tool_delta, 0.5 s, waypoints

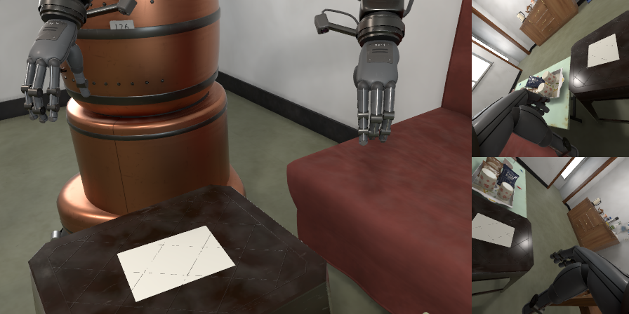R -254 214 601, 0 100 0, -20 0 -98, 81, tips 13 -10 103, 18 89 104, 3 90 105, -11 90 102. L 176 251 572, 0 100 0, 20 0 98, 77, tips 13 10 103, 16 -89 104, 3 -70 103, -11 -75 103. Camera 847, -2 46 89, 100 3 0

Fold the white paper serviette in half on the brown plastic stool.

R500500500 L500500500500500500483i497500500m502534460r502543455
